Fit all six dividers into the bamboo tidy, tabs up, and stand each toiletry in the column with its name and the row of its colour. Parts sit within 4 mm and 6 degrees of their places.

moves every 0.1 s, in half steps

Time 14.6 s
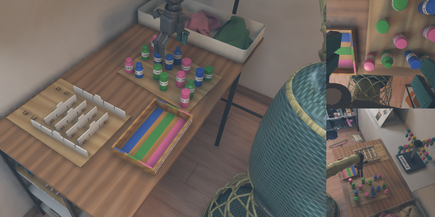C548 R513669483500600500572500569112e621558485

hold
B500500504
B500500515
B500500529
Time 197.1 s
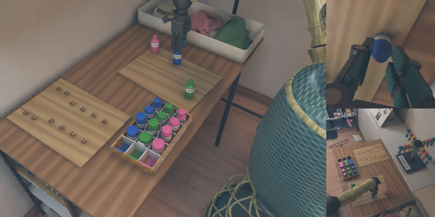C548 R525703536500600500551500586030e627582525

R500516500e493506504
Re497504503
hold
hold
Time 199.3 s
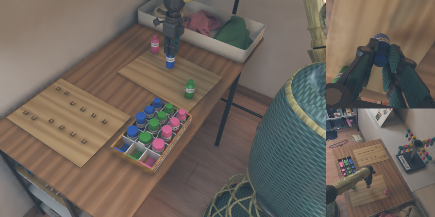C548 R516691511500600500551500586019e620573513

R460484399e456482453
R460486399e458484452
R462484401e458486452
R462484401e459488450
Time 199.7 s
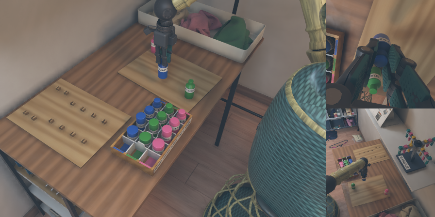C548 R506688487500600500551500586019e610569502

R462484401e458490449
R460486399e458490446
R462484398e458492446
R463484399e459494445
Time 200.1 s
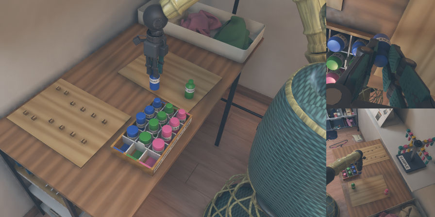C548 R497685465500600500551500586019e600567489

R462484401e457496443
R463486402e459498445
R462486401e459500442
R462484401e460504440
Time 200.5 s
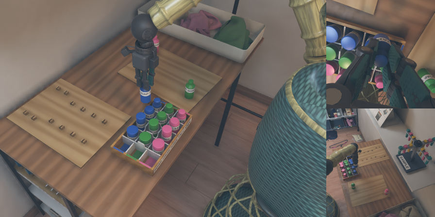C548 R489681444500600500551500586019e591566477

R460484399e460506440
R462486401e462508439
R463486399e460508437
R462486401e463510437
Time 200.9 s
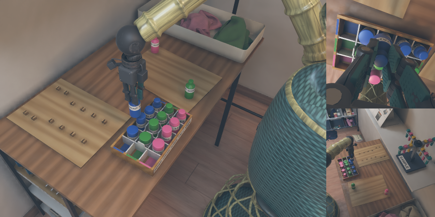C548 R480678422500600500551500586019e582567463

R462486401e460516443
R465498409e453534474
R468512420e445548506
R479534450e450550521
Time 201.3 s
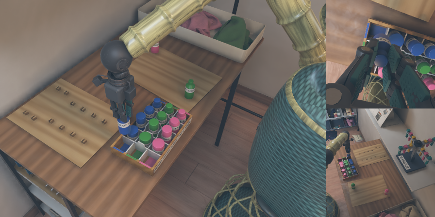C548 R472679403500600500551500586019e571574456

R491548480e460546531
R500544494e475532526
R501526501e489516512
R501510499e496504502
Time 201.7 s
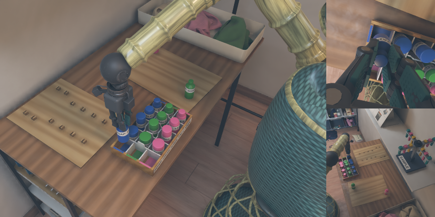C548 R472687402500600500551500586019e565581460

R501502499
hold
hold
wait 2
R499508501
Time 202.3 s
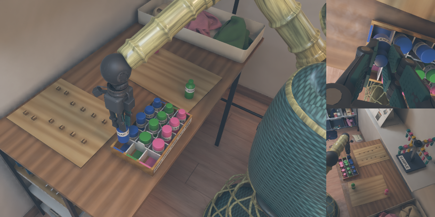C548 R472687401500600500551500586019e565581460

R497520500501500499500
R497538500
R497550500
R499554501501500501500e483520498
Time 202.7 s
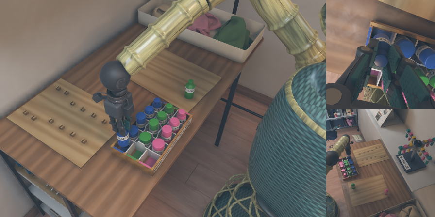C548 R471695402501600500551499586019e562584459

R501550501
R501540499
R501528499
R500518500e490512510
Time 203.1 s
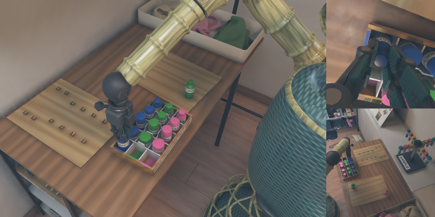C548 R471704402500600501551499586019e559587458

R499512501e491516519
hold
hold
R501502499
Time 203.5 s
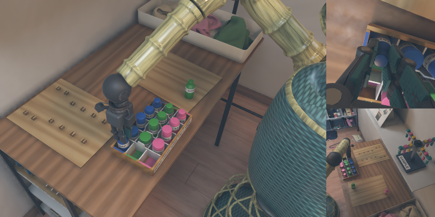C548 R471706402500600501551499586019e558589461

hold
R500502500500500500510
R500502500499500499506
hold
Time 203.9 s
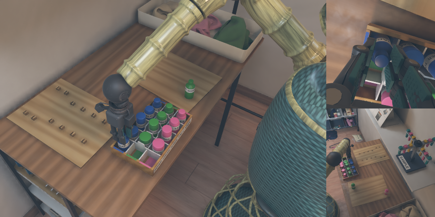C548 R471706402500600501551499586025e558589461

R500500500500500500500
R500496500
R501484499
R502470504
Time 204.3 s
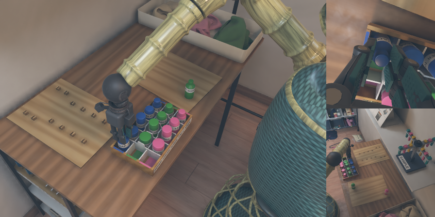C548 R471705402500600501551499586025e559589461

R504454525
R507448551500500500535e531478540
R512464580e536484561
R517488601e534492571
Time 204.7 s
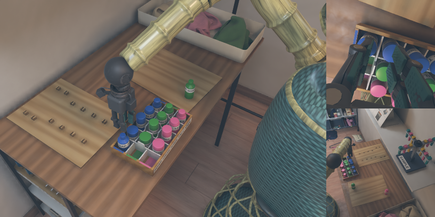C548 R473695412500600501551500586043e565585468

R517502610e533496573
R516502609e533498570
R516502609e534500568
R516502609e536502567
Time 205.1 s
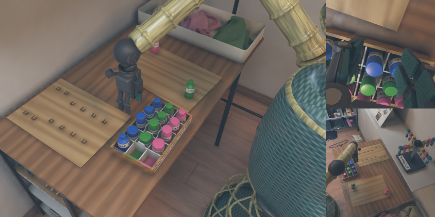C548 R476696436500600500551500586060e573584484

R516502609e537504565
R516502609e538506561
R516500609e540508560
R517500610e538510558
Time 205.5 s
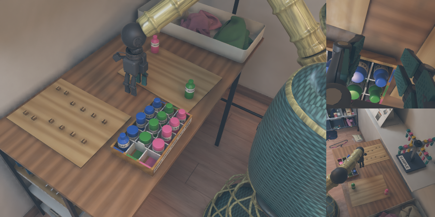C548 R480696460500600500551500586060e581586498

R517500610e540510557
R516502609e537512554
R514502607e537516551
R516502609e535516550
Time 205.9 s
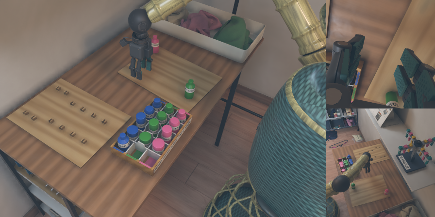C548 R484697483500600500551500586060e590589511

R516502609500500500500e537518549
R516500609e537518546
R516502609e534520543
R516500609e532520542
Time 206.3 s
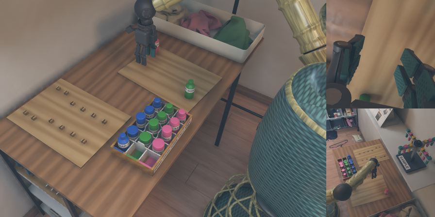C548 R488697507500600500551500586060e598593521

R516502609e529524539
R516502609e528524537
R516502609e528524535
R517500607e524526533
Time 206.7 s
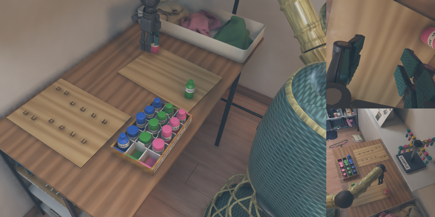C548 R492697531500600500551500586060e605598530

R517502604e521528531
R514500601e516526526
R511500585
R510502568
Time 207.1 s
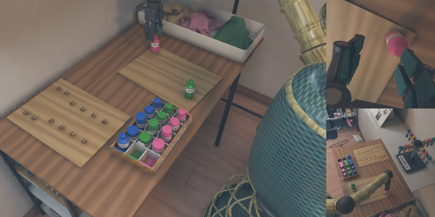C548 R495698553500600500551500586060e609604536

R507500545
R504498528
hold
hold
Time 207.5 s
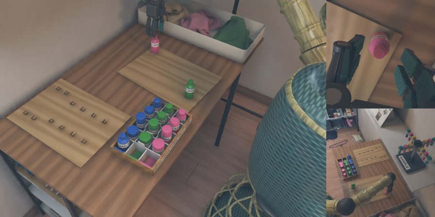C548 R496698560500600500551500586060e610606537

R499500499
hold
R501502499500500500470
R503508497
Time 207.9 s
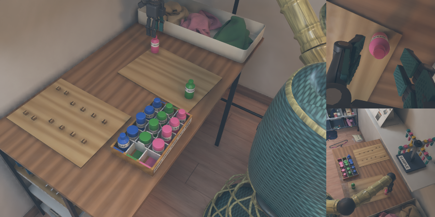C548 R496698560500600500551500586052e609606537

R503516494
R501526496
R500530497e497516509
R501526499
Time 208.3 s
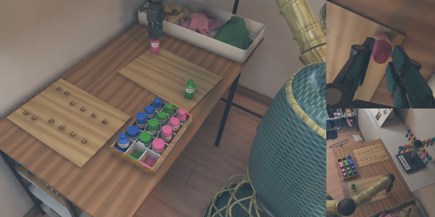C548 R497704559500600500551500586030e609608538

R501518499
R500506500
hold
R500500500500500500486
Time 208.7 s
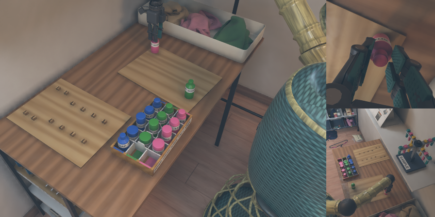C548 R497706559500600500551500586030e609609539

R500500500
hold
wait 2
R499498499500500500496
hold
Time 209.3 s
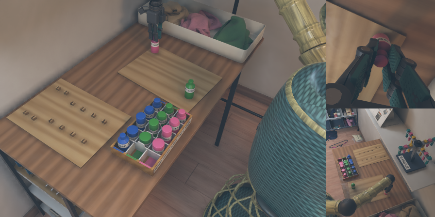C548 R497706559500600500551500586019e609609539

hold
R501498499
R501496499
R500484500
R500470497
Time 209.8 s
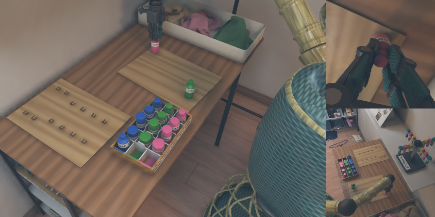C548 R497705559500600500551500586019e609608538

R499448480
R500436456e512466484
R501450426
R502474402
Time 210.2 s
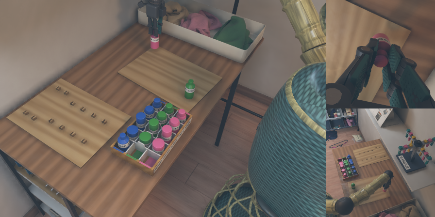C548 R497694550500600500551500586019e611601535

R500486392
R500488390e495466473
R501486388e494470475
R500488390e492470471
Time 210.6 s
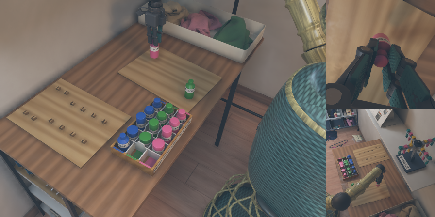C548 R497691527500600501551500586019e610593528

R500488390e488468466
R501488388e485468464
R501486388e485468461
R501488391e482472461
